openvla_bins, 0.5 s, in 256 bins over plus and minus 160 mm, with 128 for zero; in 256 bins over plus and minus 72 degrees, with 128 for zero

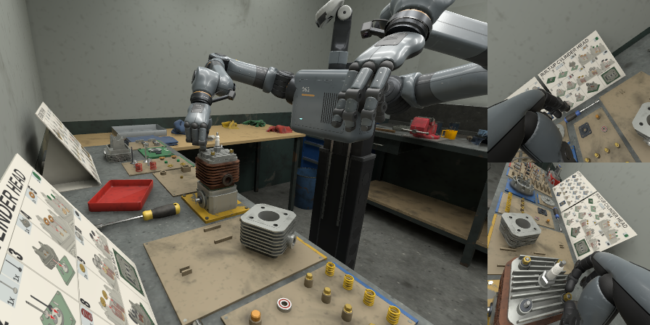R -123 -38 794, -3 95 32, -12 31 -94, 3, tips 16 32 107, 25 59 109, 6 44 64, -14 43 57. L 198 -74 441, -3 96 29, 77 -16 62, 96, tips 17 13 122, 29 -106 123, 6 -107 125, -18 -107 121. Base. Camera 379, 4 -95 -29

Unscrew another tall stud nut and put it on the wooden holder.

130 126 131 125 214 156 16 129 129 129 128 129 128 128 127 135 128 127 133 128 128 128 128 128 128 255 128 128 128 128 128 128 128 128 128 128 128 128 128 128 128
